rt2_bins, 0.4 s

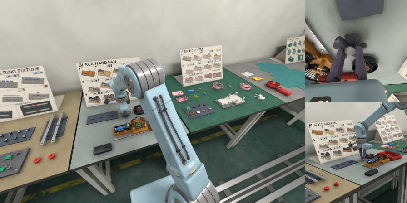R 581 159 43, 0 0 -100, 100 0 0, 23. Base. Camera 21 158 584, 71 -24 -66, -32 -95 0

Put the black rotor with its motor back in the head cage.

0 96 111 169 128 128 128 192 128 128 128
